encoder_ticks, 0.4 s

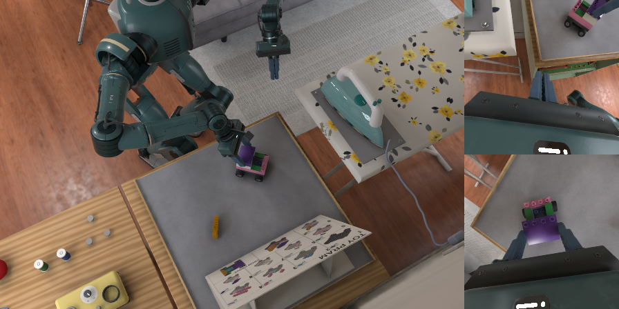R joints 117 57 -117 113 -97 60 43, 508 -232 102, 45 12 -89, 27 -96 0, 63. L joints 74 48 -64 124 -108 69 23, 453 72 129, 42 -50 -75, -78 -63 -1, 3. Torso joints 237. Base. Camera 779 -800 1391, -21 38 -90, 86 51 1
3382,2696,718,3339,946,2729,2539,63,2886,2590,1315,3457,820,2836,2309,3,237,0,0,2048

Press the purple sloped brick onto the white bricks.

3358,2691,709,3334,929,2715,2545,53,2887,2588,1314,3453,821,2837,2307,7,236,0,0,2048
